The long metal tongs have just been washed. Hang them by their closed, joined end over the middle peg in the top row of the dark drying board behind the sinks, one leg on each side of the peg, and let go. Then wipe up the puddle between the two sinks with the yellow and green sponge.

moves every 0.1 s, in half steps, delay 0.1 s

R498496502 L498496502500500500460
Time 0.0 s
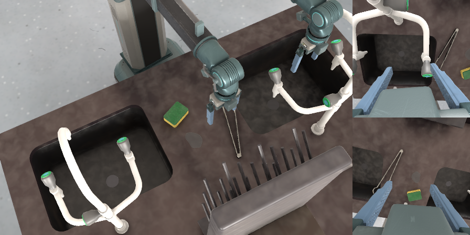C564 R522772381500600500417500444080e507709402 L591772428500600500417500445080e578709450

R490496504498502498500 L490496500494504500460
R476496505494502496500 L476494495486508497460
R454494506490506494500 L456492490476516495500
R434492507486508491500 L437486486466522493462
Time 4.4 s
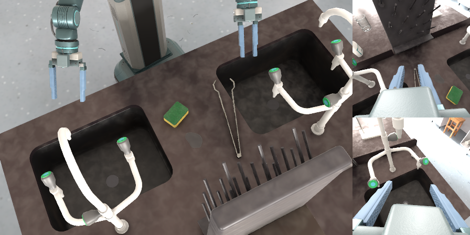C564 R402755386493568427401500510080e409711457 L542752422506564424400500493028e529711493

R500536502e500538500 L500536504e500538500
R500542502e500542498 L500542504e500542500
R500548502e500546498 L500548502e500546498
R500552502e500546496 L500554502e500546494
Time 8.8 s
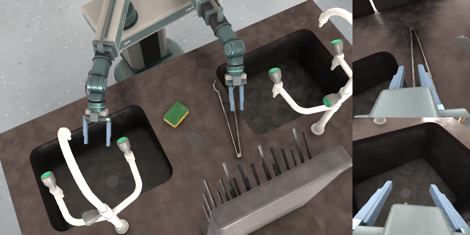C564 R402849386493568427401500510080e409807457 L542847422505564424400500493028e529807493

L496512496508500500500
L494518492512502500500
L496522492516502501500
L496524494518502501500
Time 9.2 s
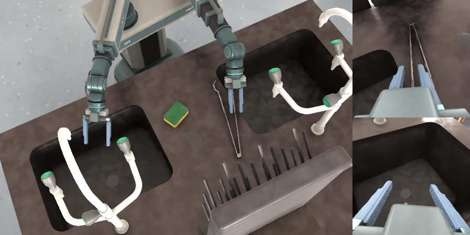C564 R402850386493568427401500510080e409807457 L541850421505569428400500493028e529807490

L498524498518500501500
L500520502516500501500
L500516504514500501500
L500512504510500500500
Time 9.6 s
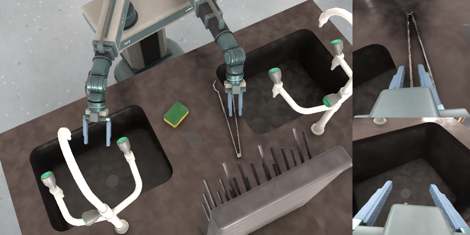C564 R402850386493568427401500510080e409807457 L541855420504577437400500494028e529807484

L500508502508500500500
hold
hold
hold
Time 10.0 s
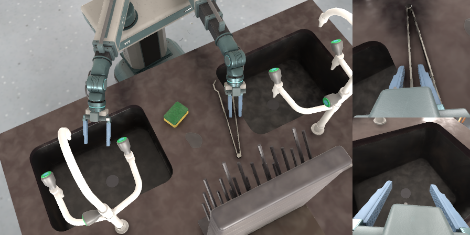C564 R402850386493568427401500510080e409807457 L541857420504580441400501494028e530807481

L500498502500500500472
hold
hold
hold
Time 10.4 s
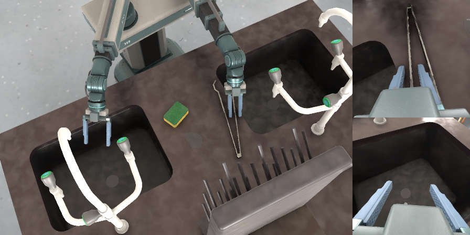C564 R402850386493568427401500510080e409807457 L541857420504580441400501494028e530807481

hold
hold
hold
hold
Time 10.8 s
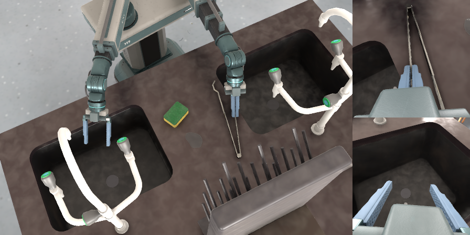C564 R402850386493568427401500510080e409807457 L541857420504580441400501494003e529807481

hold
hold
R500494502 L500494502
R500482502e500486500 L500482502e500486502
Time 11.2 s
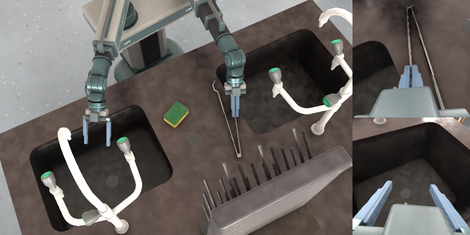C564 R402849386493568427401500510080e409807457 L541857420504580441400501494003e530807481

R500466502e500468500 L500464502e500468502
R500450502e500458502 L500448502e500458504
R500440502e502454506 L500438502e500454510
R500438502e502454506 L500436502e500454510
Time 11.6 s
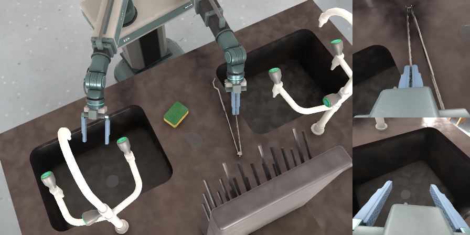C564 R402842386492568427401500510080e409801457 L541850420504580440400501494003e529801481

R500440502e502454506 L500438504e500454508
R500442502e500454502 L500440502e500454506
R500446502e500454500 L500444502e500454502
R500448502e500454498 L500446502e500454500
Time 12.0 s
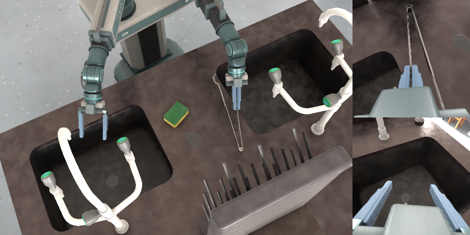C564 R402832386492567426401500510080e409791458 L541839420504579439400501494003e529791482

R500456502e500454494 L500454502e500454496
R500472502e500470496 L500470502e500470494
hold
hold
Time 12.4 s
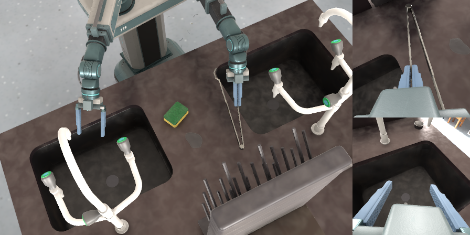C564 R402825386492568427401500510080e409782457 L541832420504581441400501494003e530782481

hold
hold
L496486488492500498500
L493476472484500495500
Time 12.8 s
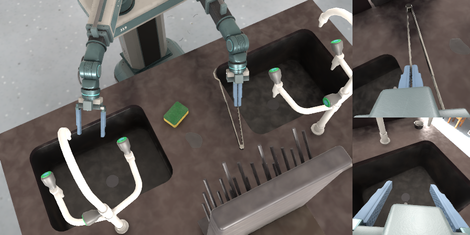C564 R402825386493568427401500510080e409782457 L541833420504580441400501494003e529782481

L490464454476502493500
L488452440470502489500
L485436427462500487500
L481424423456500486500
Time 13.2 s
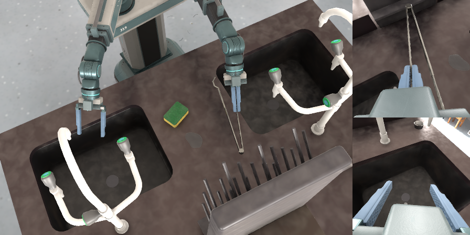C564 R402825386492568427401500510080e409782457 L539825409509568427400506494003e526782479

L477414423454502486500
L477410425454500486500
L481408429456498486500
L485408429456498488500
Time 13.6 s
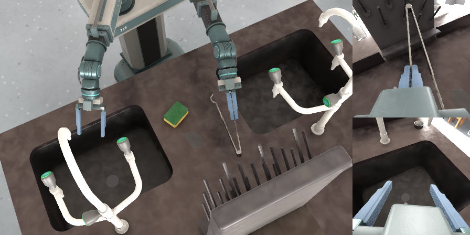C564 R402825386492568427401500510080e409782457 L534808392514541410401513490003e520782474

L489408430458498488500
L493408432458498488500
L496418444462496491500
L498428454468496493500
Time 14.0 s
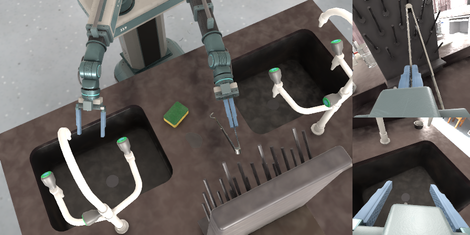C564 R402825386492568427401500510080e409782457 L532790377518513402403518484003e516782465

L498434458470496493500
L500426450466494493500
L504414442462494493500
L506406436458492492500
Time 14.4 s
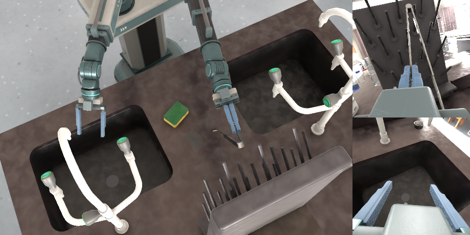C564 R402825386492568427401500510080e409782457 L532776367522490403405518476003e514782455

L508404438456492490500
L510406446456490490500
L512412454458490492500
L509424466462490495500
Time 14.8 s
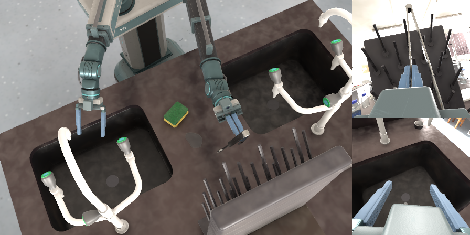C564 R402825386492568427401500510080e409782457 L534758354527460412407515465003e514782436

L507436476468490495500
L505452486476492495500
L502468492484496497500
L502482498490498498500
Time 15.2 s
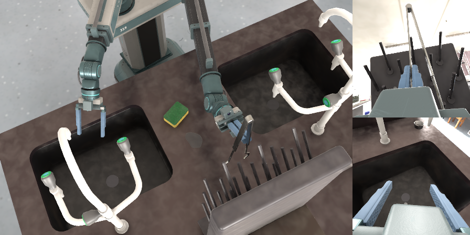C564 R402825386493568427401500510080e409782457 L535747348530443424410510457003e514782422

L500490502
hold
hold
L508496492
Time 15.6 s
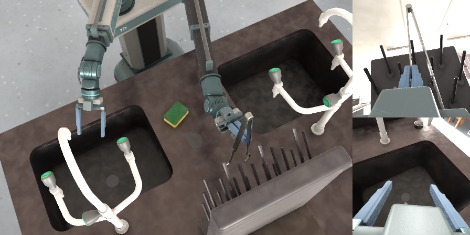C564 R402825386493568427401500510080e409782457 L535745348530441425411510456003e514782420

L517496483500500500500
L527498471
L529498465
L530498459
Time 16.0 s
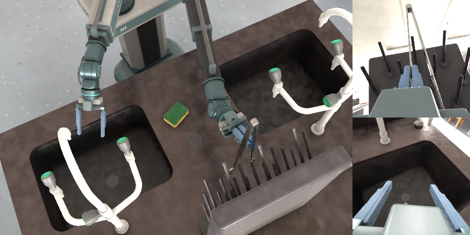C564 R402825386493568427401500510080e409782457 L538745344530441425411510456003e516782416

L528500459502500502500
L521512467508500504500
L515524475514500509500
L511530484516498509500
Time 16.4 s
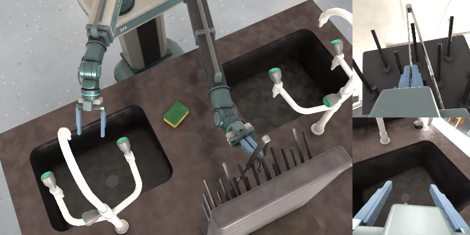C564 R402825386493568427401500510080e409782457 L544747335531443424410510457003e521782408

L508530488516500509500
L506522494512500506500
L504514496508500504500
L502504500504500502500
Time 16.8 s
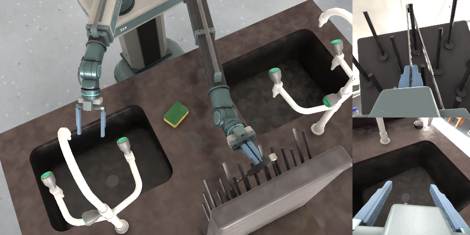C564 R402825386493568427401500510080e409782457 L546754331534455418410509457003e521782408

hold
L502496504
hold
hold
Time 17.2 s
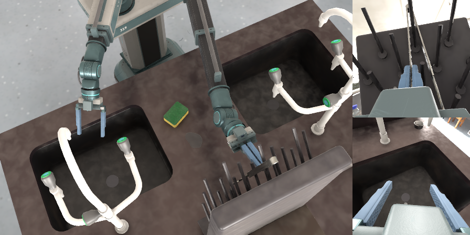C564 R402825386493568427401500510080e409782457 L546755331535456417410509458003e521782408

hold
L502494504
hold
hold
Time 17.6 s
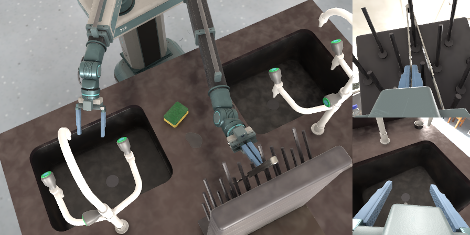C564 R402825386493568427401500510080e409782457 L546755331535456417410509458003e521782408

hold
R500500504 L500498504
R500514504e500518500 L500512504e500518498
R500532502e500534500 L500530504e500534500
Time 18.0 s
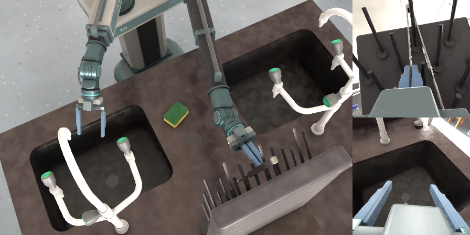C564 R402826386493568427401500510080e409782457 L546755331535456417410509457003e521782409

R502546502e500544496 L500544504e500544500
R502552502e500546496 L502550502e500546502
R500550504e500546496 L502548504e500546500
R500542502e500546500 L500542504e500546498
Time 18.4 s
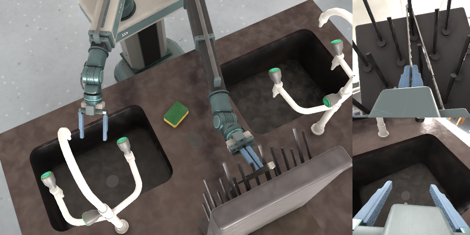C564 R402835386493569428401500510080e409791457 L546765331535457417410509458003e521791409

R500530502e500538504 L500528504e500538496
hold
hold
hold
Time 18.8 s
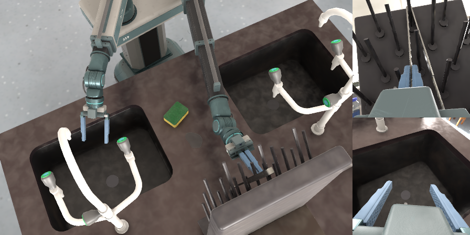C564 R402841386493568427401500510080e409798457 L546771331535456417410509457003e521798408

hold
hold
L500492504498500500510
hold
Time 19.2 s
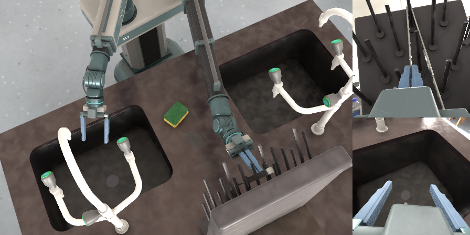C564 R402841386493568427401500510080e409798457 L546771331535456417410510458003e521798409

hold
hold
L500494506
L496496512
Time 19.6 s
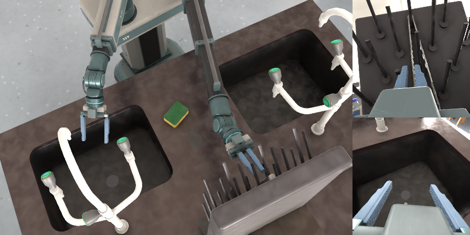C564 R402841386493568427401500510080e409798457 L546771331535456417410509457013e521798409

L491496520
L485496527
L479496537
L472496549
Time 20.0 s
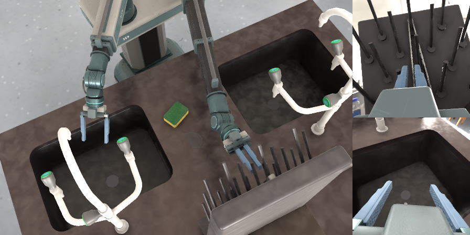C564 R402841386493568427401500510080e409798457 L543771335535456417410509458013e519798412

L468496559
L466496563
L466496559
L470496549
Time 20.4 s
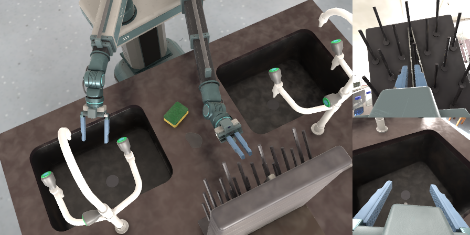C564 R402841386493568427401500510080e409798457 L537771347535456417410509458013e513798423

L479496535
L489496522
hold
hold
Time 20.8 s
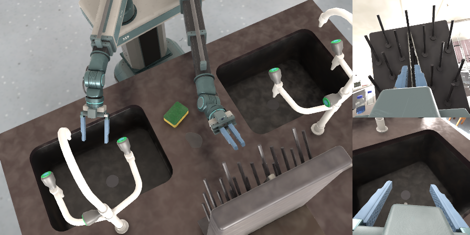C564 R402841386493568427401500510080e409798457 L533771353535456417410509458013e509798430

hold
hold
L494512504508502500500
L488530506518506501500
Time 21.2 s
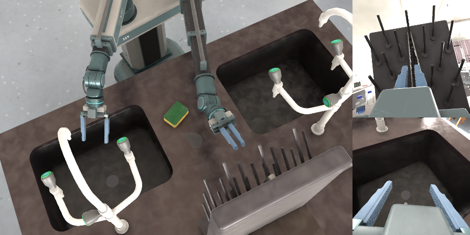C564 R402841386493568427401500510080e409798457 L533771353534456417410510458013e509798430

L478550511528512501500
L471568517536516501503
L461582527542520502500
L453590534544522504520
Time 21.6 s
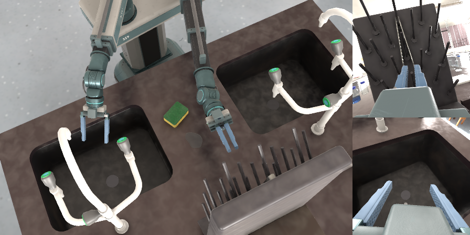C564 R402841386493568427401500510080e409798457 L527783355527476407407517469013e508798437

L448592542544524502500
L446590550542524502527
L448584556540526502500
L446578560538526501520
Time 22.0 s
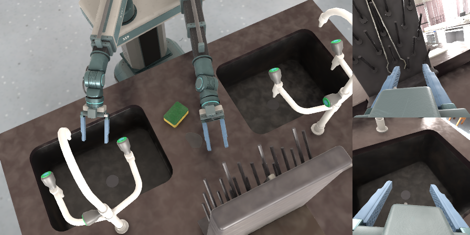C564 R402841386493568427401500510080e409798457 L517802364510506401403522491050e507798450

L443574566536526501500
L445570572534526501516
L445564576532526501500
L445560578532526501500
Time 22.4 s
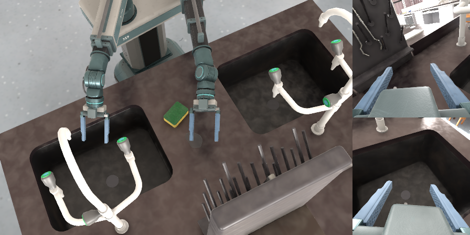C564 R402841386493568427401500510080e409798457 L506815376494528404403521512080e507798461

L445556582530526503500
L447552586528528503500
L447546590528528503500
L449542590526528503500
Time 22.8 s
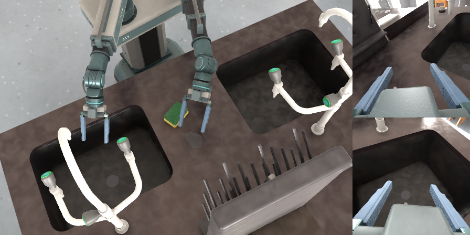C564 R402841386493568427401500510080e409798457 L494829395474549417408514537080e507798471

L453536588524526503500
L459528582520524503500
L467522573518520503500
L474516561514516503500
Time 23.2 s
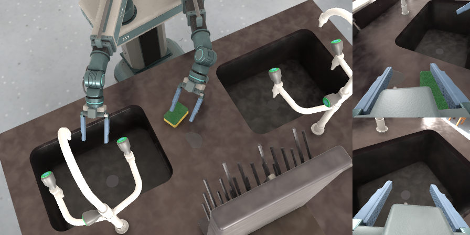C564 R402841386493568427401500510080e409798457 L484836413459560431416505554080e506798480

L480510545510512502500
L487506532506508500500
L493502516504504500500
L498500506
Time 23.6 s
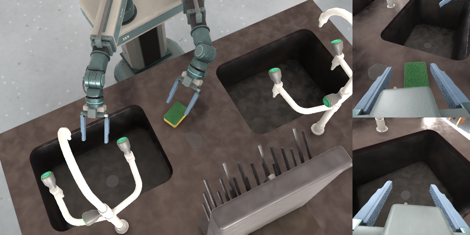C564 R402841386493568427401500510080e409798457 L481838421454564439420501561080e506798484

hold
hold
hold
hold
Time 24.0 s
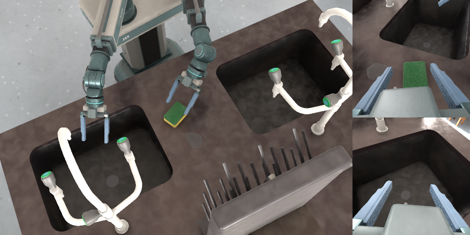C564 R402841386493568427401500510080e409798457 L480838421454564439421500561080e506798484

hold
L500498500
hold
hold
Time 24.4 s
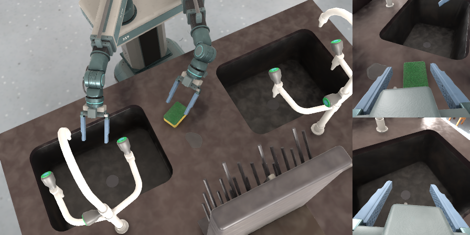C564 R402841386493568427401500510080e409798457 L480838421454564439421500561080e506798484

hold
R500502502 L500502502
R500514502e500516502 L500514502e502516498
R500526502e500530502 L502526502e502530498
